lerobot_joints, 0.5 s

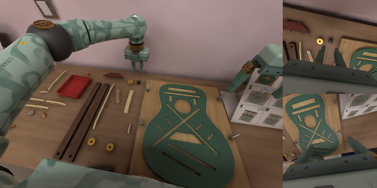R joints 116 61 -88 120 -117 126 -163, 393 -266 1120, 0 0 -100, 0 -100 0, 110. L joints 100 13 -104 56 129 -97 69, 608 115 968, 0 -1 -100, -4 -100 1, 29. Torso joints 330. Base. Head 10 52. Camera 143 12 1359, 61 11 -79, 17 -98 0
{"right_j1.pos": 115.7, "right_j2.pos": 60.6, "right_j3.pos": -88.0, "right_j4.pos": 120.4, "right_j5.pos": -117.1, "right_j6.pos": 125.7, "right_j7.pos": -162.7, "right_grip.pos": 100, "left_j1.pos": 100.2, "left_j2.pos": 13.2, "left_j3.pos": -103.9, "left_j4.pos": 56.0, "left_j5.pos": 129.4, "left_j6.pos": -96.5, "left_j7.pos": 68.5, "left_grip.pos": 26, "t1.pos": 329.7, "forward.pos": 0.0, "left.pos": 0.0, "turn_left.pos": 0.0, "pan.pos": 10.0, "tilt.pos": 52.0}

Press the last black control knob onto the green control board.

{"right_j1.pos": 115.7, "right_j2.pos": 60.6, "right_j3.pos": -88.0, "right_j4.pos": 120.5, "right_j5.pos": -117.1, "right_j6.pos": 125.7, "right_j7.pos": -162.7, "right_grip.pos": 100, "left_j1.pos": 91.2, "left_j2.pos": 9.8, "left_j3.pos": -104.2, "left_j4.pos": 50.0, "left_j5.pos": 121.1, "left_j6.pos": -88.7, "left_j7.pos": 63.9, "left_grip.pos": 31, "t1.pos": 329.6, "forward.pos": -0.1, "left.pos": 0.2, "turn_left.pos": 0.0, "pan.pos": 9.9, "tilt.pos": 52.0}
